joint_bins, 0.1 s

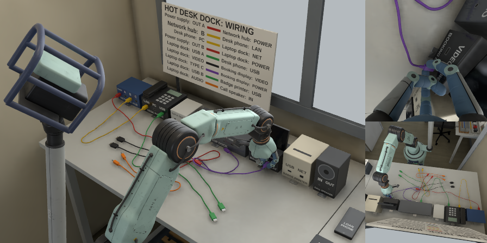R joints 10 23 76 8 53 -8, 627 -80 43, 26 3 -96, 96 -10 26, 19, tips 0 28 102, 11 3 147, -12 5 147. Torso joints 41. Base. Camera -501 -759 1179, 59 56 -58, 65 -76 -7

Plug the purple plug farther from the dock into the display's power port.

128 128 128 128 128 128 8 128 128 128 128 128 128 128 128 128 128 128 128 128
